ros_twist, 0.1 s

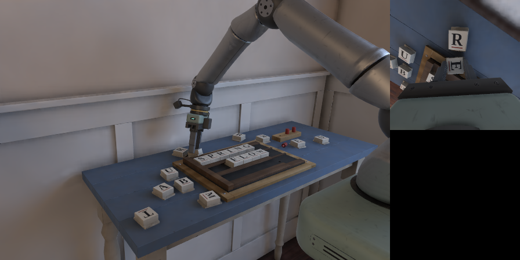R 616 102 833, -11 23 -97, 56 -79 -25, 39. Base. Camera -154 639 1212, 78 -55 -31, -57 -82 1

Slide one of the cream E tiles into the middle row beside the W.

twist: {linear: {x: -0.002, y: -0.004, z: 0.080}, angular: {x: 0.00, y: 0.00, z: 0.00}}
gripper: {position: 0.030}
cmd_vel: {linear: {x: 0.000, y: 0.000}, angular: {z: 0.00}}
